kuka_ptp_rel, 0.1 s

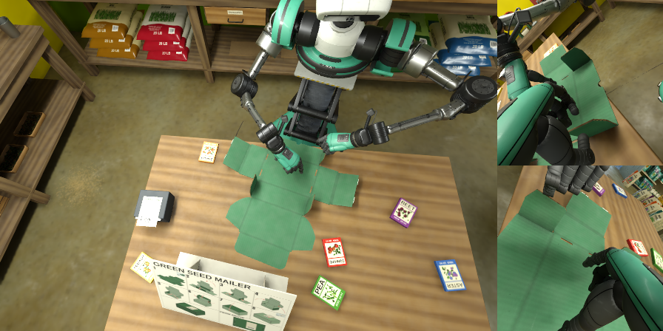R joints 59 22 -42 91 69 -82 -35, 535 -16 826, 0 -1 -100, 18 98 -1, 71, tips 16 -12 123, 16 106 124, 6 43 74, -10 40 66, -21 39 60. L joints 109 67 -105 122 113 -47 -40, 424 117 865, 1 -6 -100, -13 99 -6, 18, tips 17 -24 106, 17 -70 108, 6 -43 74, -10 -40 66, -21 -39 60. Torso joints 181. Base. Camera 975 15 1778, -36 -18 -91, -37 93 -4

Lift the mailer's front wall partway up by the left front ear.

R: PTP_REL {A1 0.02, A2 -0.08, A3 0.01, A4 -0.20, A5 0.08, A6 0.04, A7 -0.20}
R: GRIP(71.1)
L: PTP_REL {A1 -0.01, A2 -0.05, A3 -0.02, A4 -0.07, A5 0.04, A6 0.00, A7 -0.04}
L: GRIP(17.9)
